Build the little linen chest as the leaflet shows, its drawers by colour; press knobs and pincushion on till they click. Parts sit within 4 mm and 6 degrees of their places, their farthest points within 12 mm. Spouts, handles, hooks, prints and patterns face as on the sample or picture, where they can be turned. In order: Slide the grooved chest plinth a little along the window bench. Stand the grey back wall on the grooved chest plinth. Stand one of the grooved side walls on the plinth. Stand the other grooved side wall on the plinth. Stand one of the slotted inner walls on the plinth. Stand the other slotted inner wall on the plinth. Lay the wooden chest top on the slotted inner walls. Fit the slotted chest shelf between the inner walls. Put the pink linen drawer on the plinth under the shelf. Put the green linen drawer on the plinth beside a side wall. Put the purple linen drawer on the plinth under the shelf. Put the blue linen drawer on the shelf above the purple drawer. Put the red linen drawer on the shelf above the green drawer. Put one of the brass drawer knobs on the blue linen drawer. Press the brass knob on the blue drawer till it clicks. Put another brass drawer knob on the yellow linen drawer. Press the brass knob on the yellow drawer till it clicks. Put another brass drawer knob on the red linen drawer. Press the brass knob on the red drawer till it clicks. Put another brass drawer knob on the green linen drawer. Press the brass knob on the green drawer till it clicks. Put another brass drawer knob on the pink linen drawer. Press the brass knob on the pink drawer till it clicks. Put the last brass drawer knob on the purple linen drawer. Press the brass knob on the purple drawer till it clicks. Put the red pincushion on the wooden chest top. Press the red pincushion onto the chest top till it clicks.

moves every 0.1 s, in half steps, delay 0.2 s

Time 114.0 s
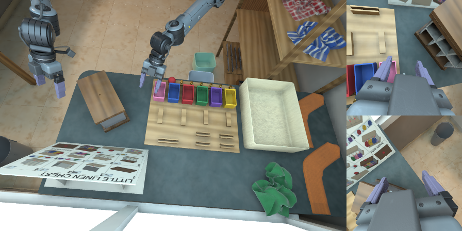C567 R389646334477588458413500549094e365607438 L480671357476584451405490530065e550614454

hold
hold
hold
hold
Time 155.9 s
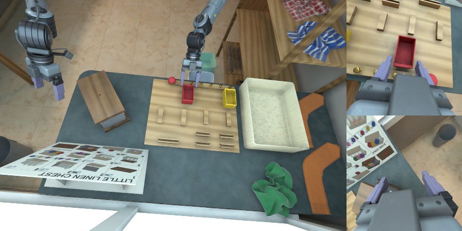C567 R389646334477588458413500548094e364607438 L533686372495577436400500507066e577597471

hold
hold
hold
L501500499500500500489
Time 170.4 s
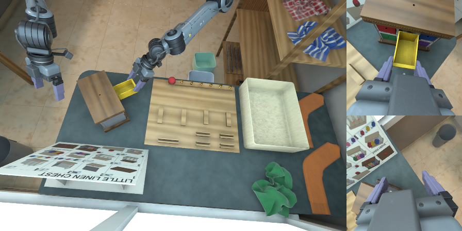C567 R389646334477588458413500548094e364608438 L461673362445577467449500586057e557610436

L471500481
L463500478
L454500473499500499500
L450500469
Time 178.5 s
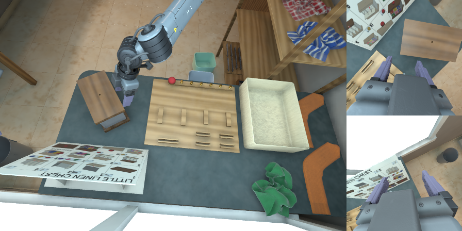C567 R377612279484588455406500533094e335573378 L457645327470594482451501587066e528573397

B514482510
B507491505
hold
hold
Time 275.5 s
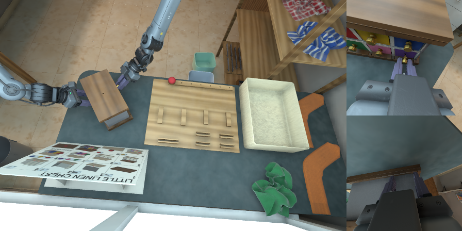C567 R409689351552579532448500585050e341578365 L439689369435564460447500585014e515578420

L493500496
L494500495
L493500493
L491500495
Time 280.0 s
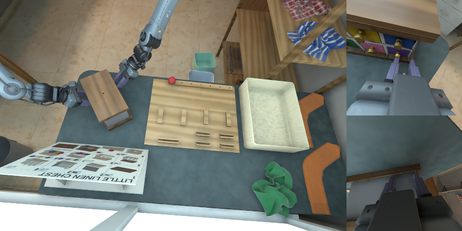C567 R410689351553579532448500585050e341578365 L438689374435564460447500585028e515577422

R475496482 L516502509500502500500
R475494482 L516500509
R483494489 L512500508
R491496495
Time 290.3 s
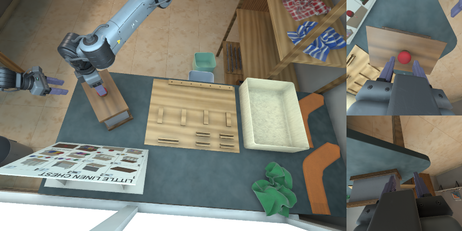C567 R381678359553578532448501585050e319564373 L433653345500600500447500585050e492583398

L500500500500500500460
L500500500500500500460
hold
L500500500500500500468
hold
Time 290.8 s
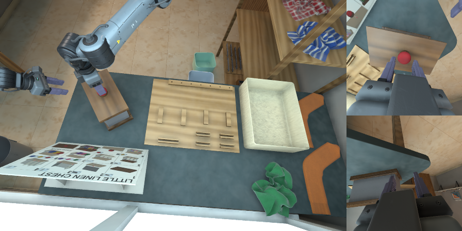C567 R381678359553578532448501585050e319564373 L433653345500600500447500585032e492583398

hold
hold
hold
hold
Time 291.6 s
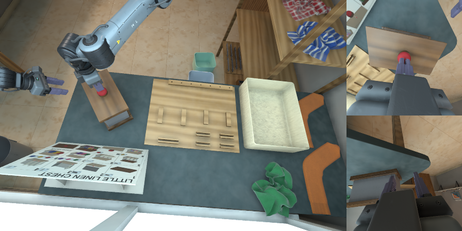C567 R381678359553578532448501585050e319564373 L433654345500600500447500585004e493583397

L503516503
L504518507501500499500
L504522507
L504520507
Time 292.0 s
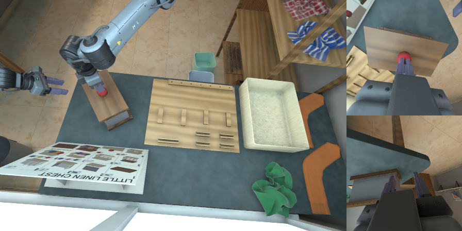C567 R381678359553578532448501585050e319564373 L433656345500600500447500585004e495582396

hold
hold
L506526508503500500500
L506530508
L506534511
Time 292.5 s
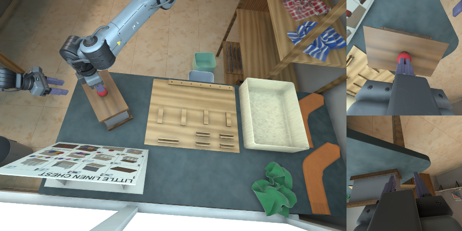C567 R381678359553578532448501585050e319564373 L433656345500600500447500585004e495582396

L507538513504500498500
hold
R499500501 L499500501500500500500
hold
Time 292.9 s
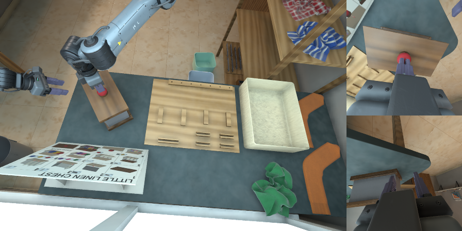C567 R381678359553578532448501585050e319564373 L433656345499600500447499585004e495582396

hold
hold
hold
L504508501
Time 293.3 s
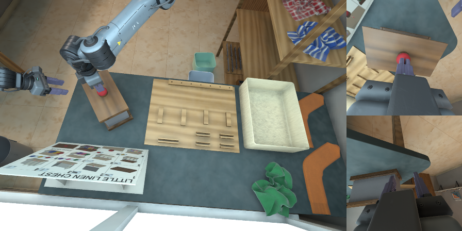C567 R380678359553578532448501585050e319564373 L432656346499600500447499585003e494583396

L506516505501500499500
L507522507
L507528510
L507530510504500498500
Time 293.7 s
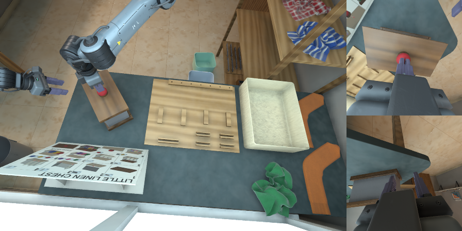C567 R380678359553578532448501585050e319564373 L432656345499600500447500585003e495582396

L509534511
L509536511
L510538512
L499500501500500500500
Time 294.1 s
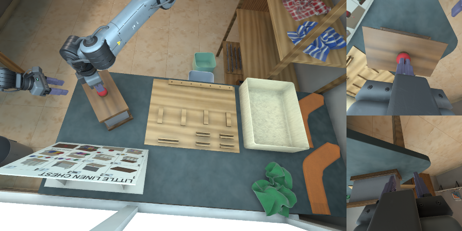C567 R381678359553578532448501585050e319564373 L432656345499600500448500585003e495582396

hold
L500502500
hold
hold
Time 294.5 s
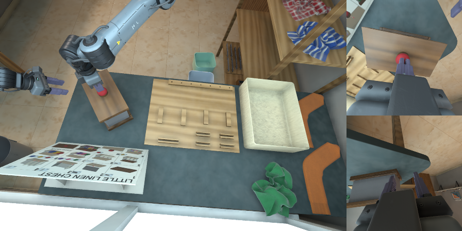C567 R380678359553578532448501585050e319564373 L432656346499600500448500585004e494583396

L503496500500500500540
L504490498500500500540
L506490497500500500540
L506496497500500500540
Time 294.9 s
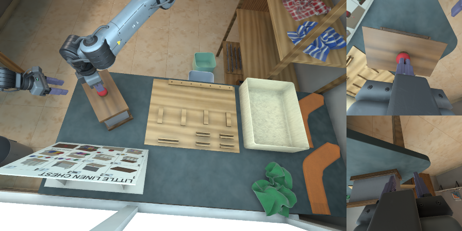C567 R381678359553578532448501585050e319564373 L433654345499600500448500585015e494583397

R500502500 L503500497500500500534
hold
hold
L500502500
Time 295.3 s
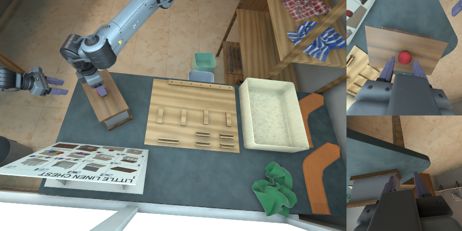C567 R380678359553578532448501585050e319564373 L433654345499600500448500585056e494583397

L500510500
L500518500
L501524501
L500524500
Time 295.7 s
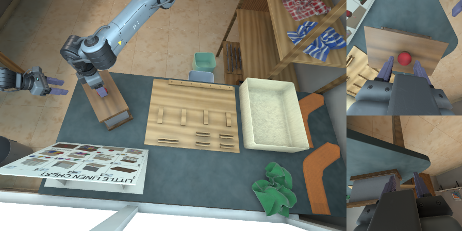C567 R380678359553578532448501585050e319564373 L433657345500600500448500585056e495582396

L500524500
L500520500
L501512501
hold
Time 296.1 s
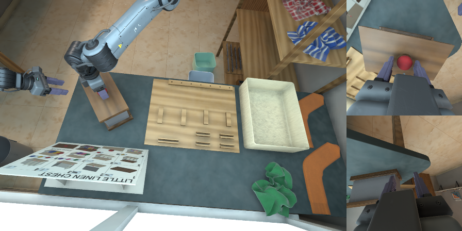C567 R380678359553578532448501585050e319564373 L433661345500600500448500585056e498581393

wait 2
L499500499500500500478
hold
L500500500
hold
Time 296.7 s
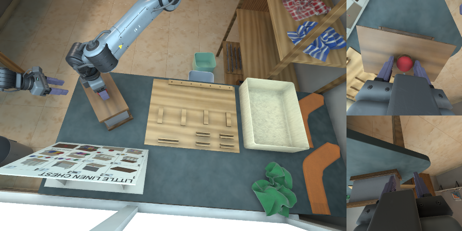C567 R380678359553578532448501585050e319564373 L433662345500600500448500585046e498581393

hold
hold
L501500499500500500492
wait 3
L501498499
L501496499
L501494499
L501492499
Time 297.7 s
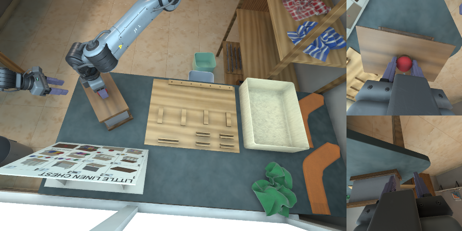C567 R380678359553578532448501585050e319564373 L433662345499600500448500585041e498581393

hold
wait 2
L501500499
L501504499
L501506499
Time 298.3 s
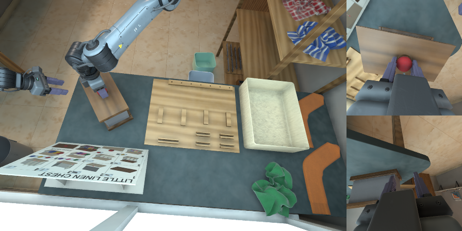C567 R380678359553578532448500585050e319564373 L433661345499600500448500585041e498581393

L501504499
L501504499
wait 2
L501504499500500500529
hold
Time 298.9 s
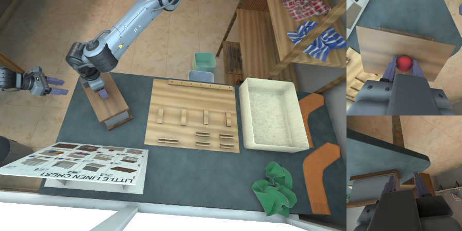C567 R380678359553578532448500585050e319564373 L433662345499600500448500585041e498581393

hold
hold
hold
hold
L500492503
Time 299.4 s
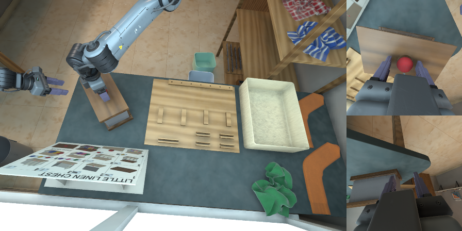C567 R381678359553578532448501585050e319564373 L433662345499600500448500585070e498581392

L499476501
L499464501
L499456501
L506454503499500501500
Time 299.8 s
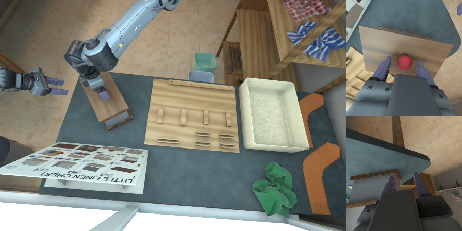C567 R380678359553578532448501585050e319564373 L433658345499600500448500585070e496582395

L513452507496500504500
L533464520493500510500
L558482535491500516500e597486558
L579500547488500519500e650464565
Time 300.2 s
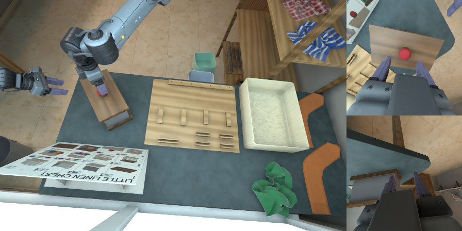C567 R380678359553578532448500585050e319564373 L436648347494600497448500585070e495583406

L585512553487500523500e668438570
L581518551485500524500e649424569
L573522544487500523500
L558526535489500517500
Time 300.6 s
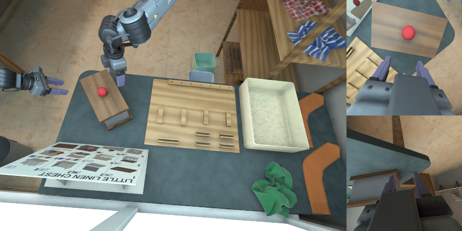C567 R381678359553578532448501585050e319564373 L454650358479597487448500585070e527572420

L533528520493500510500
L513524507
L503512503499500501500
hold
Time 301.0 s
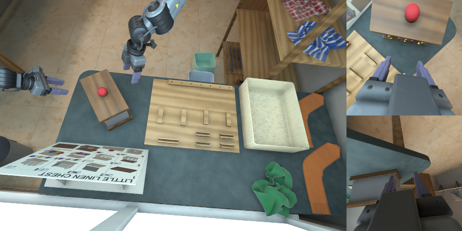C567 R380678359553578532448501585050e319564373 L462655363471594482448500585070e537564427

L501500501
hold
hold
hold
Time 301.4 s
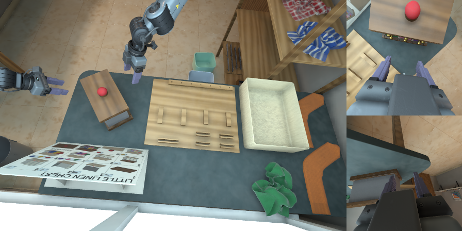C567 R380678359553578532448501585050e319564373 L463655363471594482448500585070e537564428

hold
hold
hold
hold
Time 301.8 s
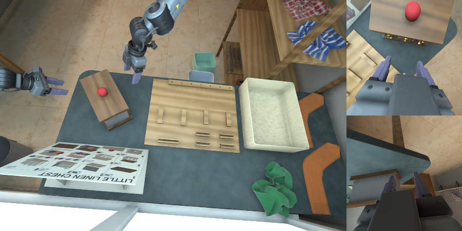C567 R380678359553578532448501585050e319564373 L463655363471594482448500585070e537564428

hold
hold
hold
hold
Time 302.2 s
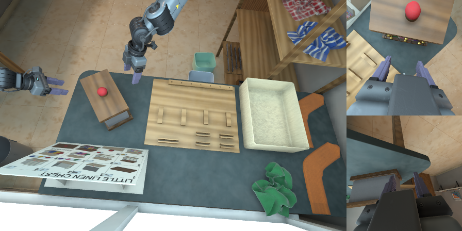C567 R380678359553578532448501585050e319564373 L463655363471594482448500585070e537564428

done
